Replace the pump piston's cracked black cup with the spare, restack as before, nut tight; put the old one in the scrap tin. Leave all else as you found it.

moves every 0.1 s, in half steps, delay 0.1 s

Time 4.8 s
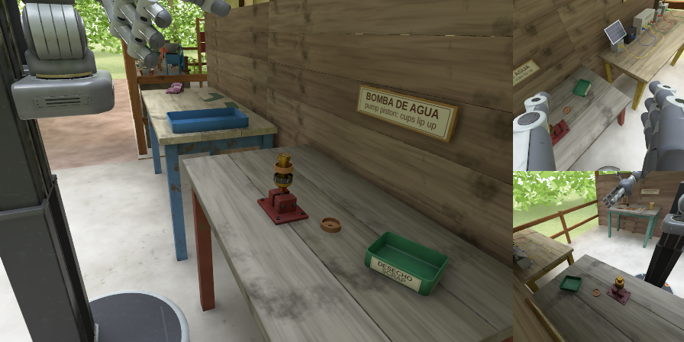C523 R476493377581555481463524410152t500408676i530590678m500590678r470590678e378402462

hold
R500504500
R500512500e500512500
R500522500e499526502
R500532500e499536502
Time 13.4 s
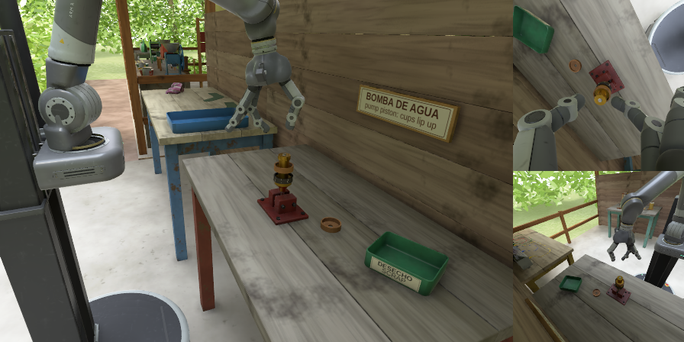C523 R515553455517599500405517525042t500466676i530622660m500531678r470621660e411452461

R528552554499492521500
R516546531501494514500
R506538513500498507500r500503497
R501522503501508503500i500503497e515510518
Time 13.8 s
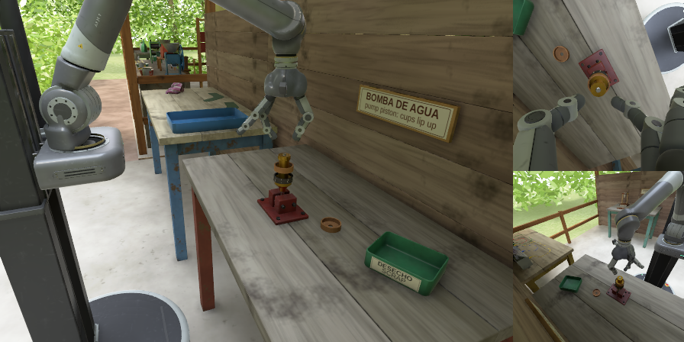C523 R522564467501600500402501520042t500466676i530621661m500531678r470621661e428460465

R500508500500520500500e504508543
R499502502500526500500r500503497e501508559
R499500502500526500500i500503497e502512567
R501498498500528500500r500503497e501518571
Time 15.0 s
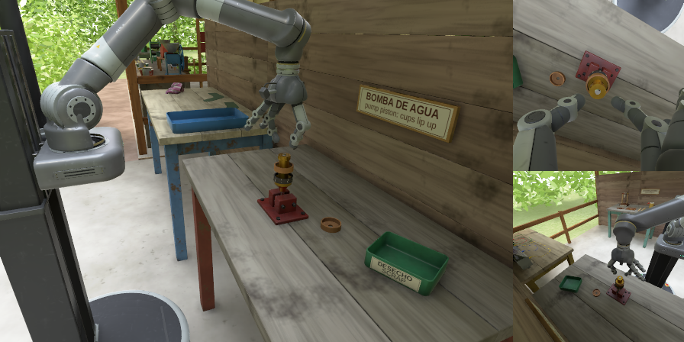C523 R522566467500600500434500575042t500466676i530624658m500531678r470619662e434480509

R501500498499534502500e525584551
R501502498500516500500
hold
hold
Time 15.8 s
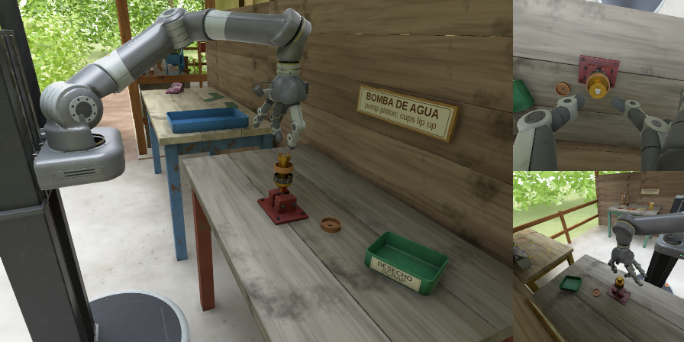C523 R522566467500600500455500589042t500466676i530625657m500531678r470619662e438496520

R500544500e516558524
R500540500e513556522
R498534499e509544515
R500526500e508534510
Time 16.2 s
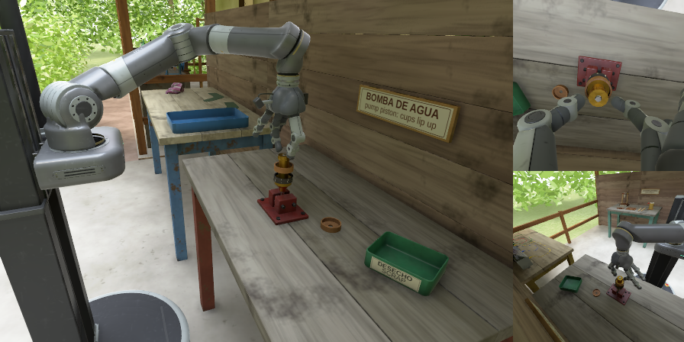C523 R522575467500600500455500589042t500466676i530625657m500532678r470619662e442508525

R500514500
hold
hold
R500500500
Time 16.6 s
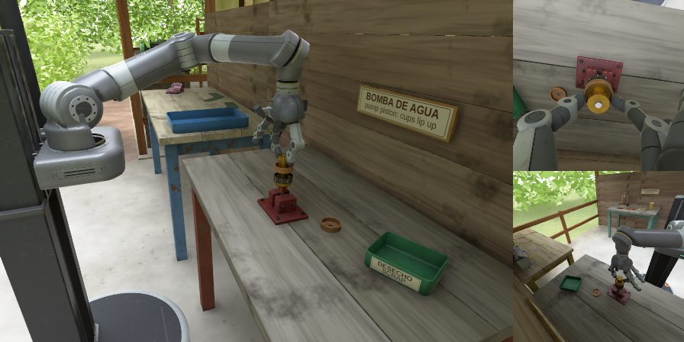C523 R522578467500600500455500589042t500466676i530625657m500531678r470619662e443512526

Rt500504500m500495500
Rt500511500
Rt500507500m500495500
Rt500505500m500495500
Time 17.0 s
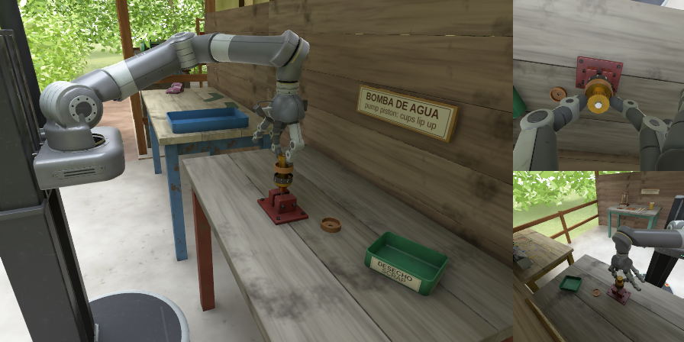C523 R522578467500600500455500589033t500471676i530625657m500528678r470619662e443512526

Rt500504498i500499501m500493498
Rt500514495i500494505m500480492r500503498
Rt500523491i500493506m500467485r500499501
Rt500525490i500492506m500464483r500495504
R500498500500498500500t500525490i500492506r500492506
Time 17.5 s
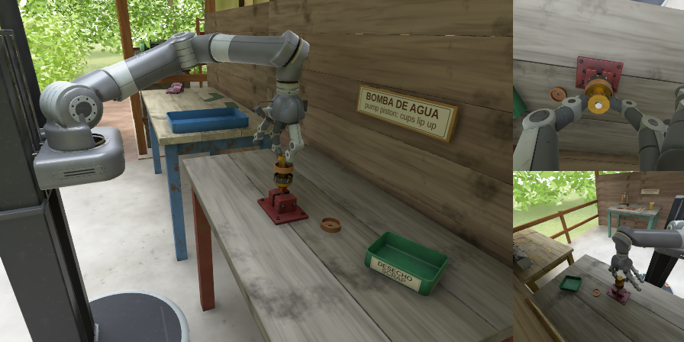C523 R522579467500600500455500589029t500473675i530619662m500525677r470619662e443512526

R500498500500484500500i500492506m500465484r500492506e499504502
R500498500500466500500i500492505r500494504
R499498502500434500500i500492505r500494504
R498498499500406500500i500492505
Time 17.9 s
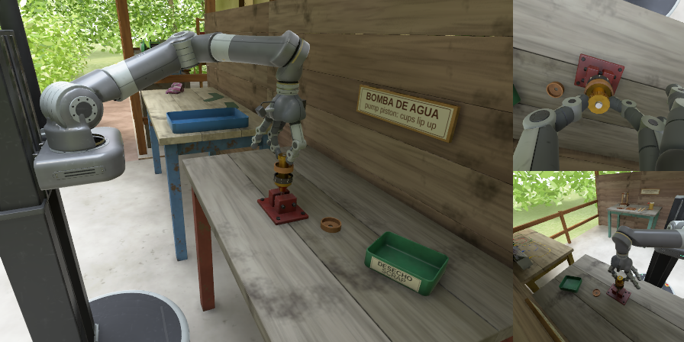C523 R522579467500600500438500578028t500473675i530609669m500525677r470610669e443512526

R498498499500394500500i500492505r500495503
R498498499500392500500i500492505
R498498499500392500500
R498498499500392500500i500496502r500497501
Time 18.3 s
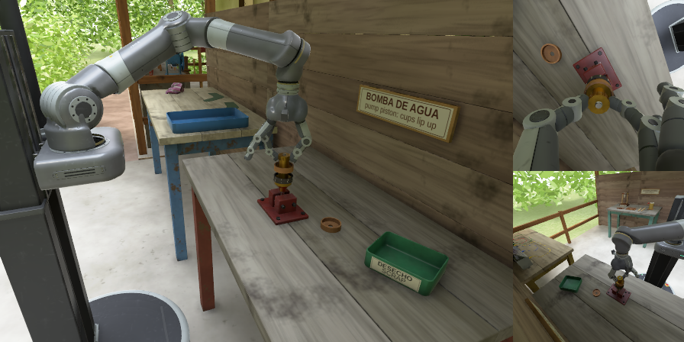C523 R522579467500600500400500510028t500473675i530600674m500525677r470605672e440498521

R497498498500392500500e486446466
R497498498500392500500r500497502
R497498498500392500500i500499500r500495502
R498498496500392500500
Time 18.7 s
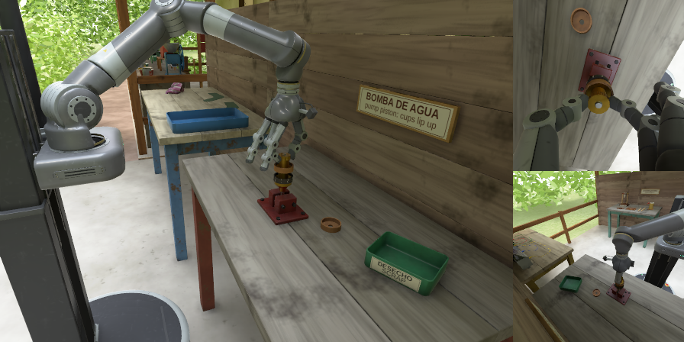C523 R522579467500600500426500433028t500473675i530597676m500525677r470602674e438486512

R498498496500392500500i500498500r500498501
R498498496500392500500r500497501
R498498496500392500500
R499498495500392500500
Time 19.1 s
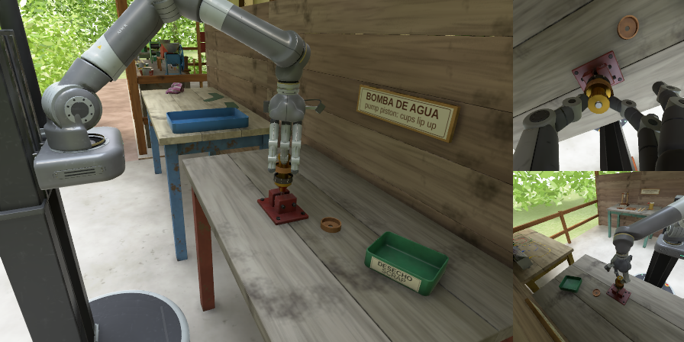C523 R522579467500600500499500400028t500473675i530594676m500525677r470596676e436476502

R500498496500392500500e494474459
R500498496500392500500
R500498496500392500500
R500498496500392500500
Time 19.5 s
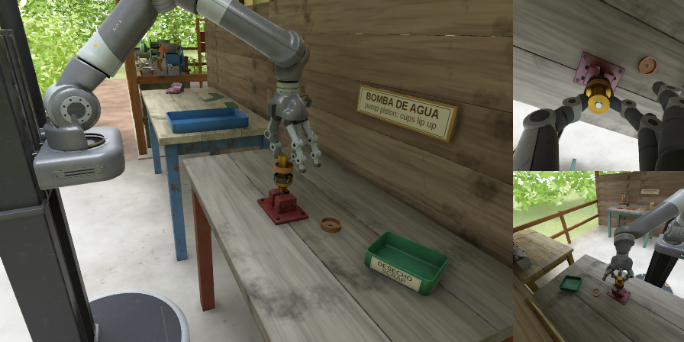C523 R522579467500600500573500432028t500473675i530594676m500525677r470594676e435471492

R500498496500392500500
R502498497500392500500
R502498497500392500500
R502498497500392500500e499492471
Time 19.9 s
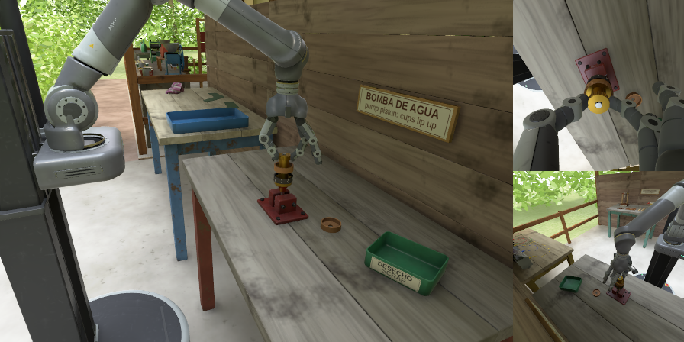C523 R522578467500600500600500508028t500473675i530594676m500525677r470594676e434467483

R502498497500392500500
R501498498500392500500
R501498498500392500500
R503498499500392500500
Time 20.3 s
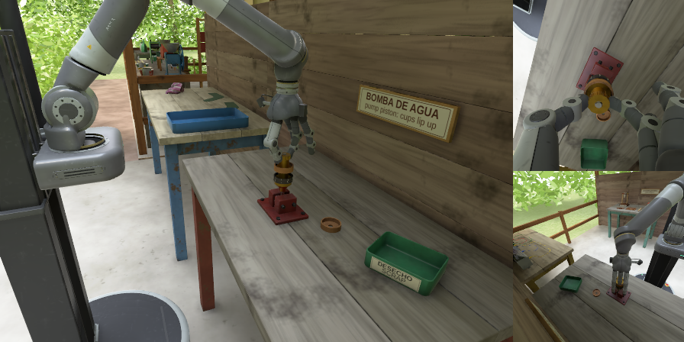C523 R522578467500600500562500579028t500473675i530594676m500525677r470594676e434465476

R503498499500392500500
R501498498500390500500
R500498500500390500500
R500496500500392500500
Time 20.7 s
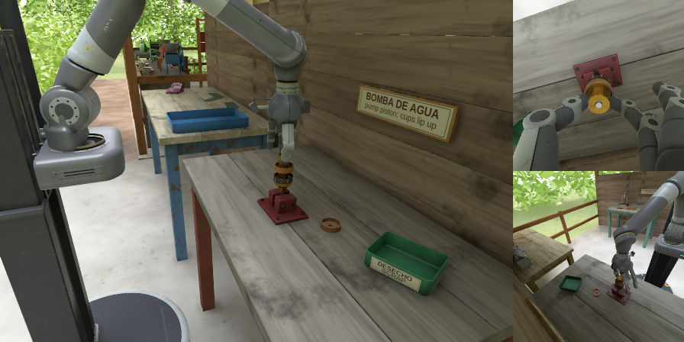C523 R522578467500600500483500599028t500473675i530594676m500525677r470594676e434464469

R500498500500396500500e499498483
R500498500500402500500
R500498500500436500500
R499498502500478500500
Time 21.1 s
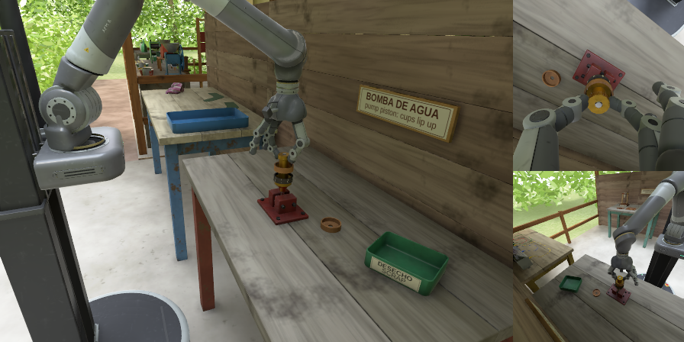C523 R522578467500600500420500560028t500473675i530594676m500525677r470594676e434464465

hold
hold
Rt500514496m500480493
R499498502500504500500t500501500m500498500
R499498502500514500500t500499500m500501500
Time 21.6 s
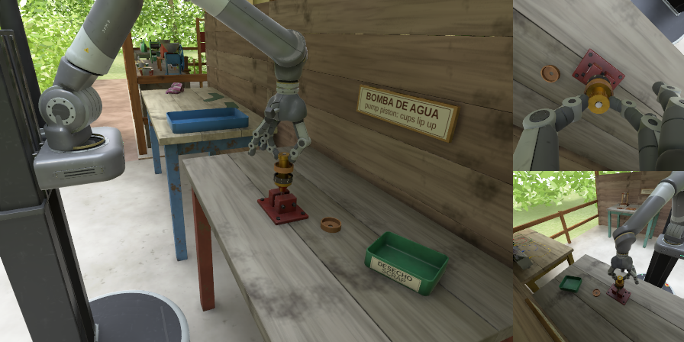C523 R522578467500600500418500557028t500473675i530594676m500525677r470594676e434464464

R500498500500526500500t500498500m500502500
R500500500500558500500t500497499m500503499
R500500500500588500500
R500500500500600500500i500502499r500502499
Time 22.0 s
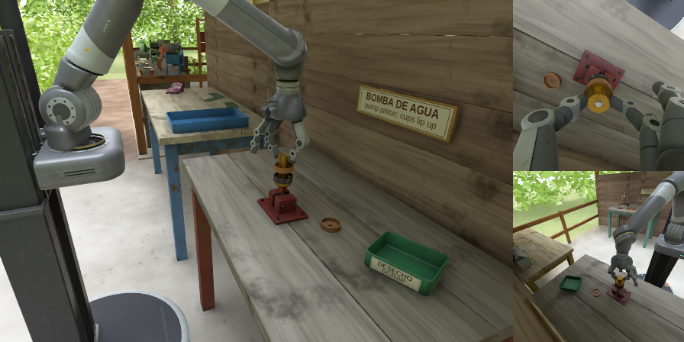C523 R522578467500600500435500576035t500470676i530594676m500528678r470594676e434464465

R500500500500602500500i500514493m500501500r500514493
R500500500500604500500t500499501i500520489m500501501r500520489
R502500501498606499500m500501501r500519488
R503500499498608499500i500514490r500516489e500506535
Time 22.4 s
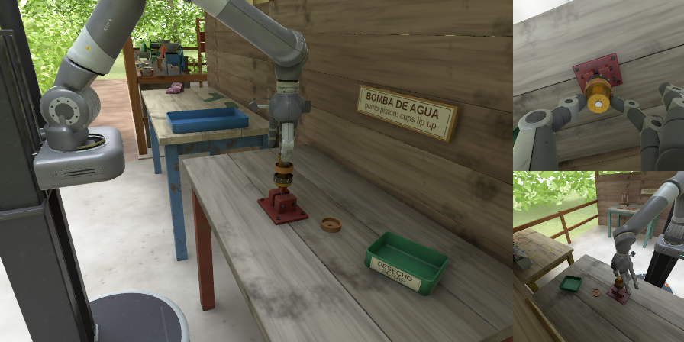C523 R522578467500600500507500600038t500468675i530607670m500530677r470607670e434464470

R501500498500608500500t500499500i500511491r500511491
R500500500500608500500i500509493
R499500497500608500500r500503497
R498500499500608500500r500502498
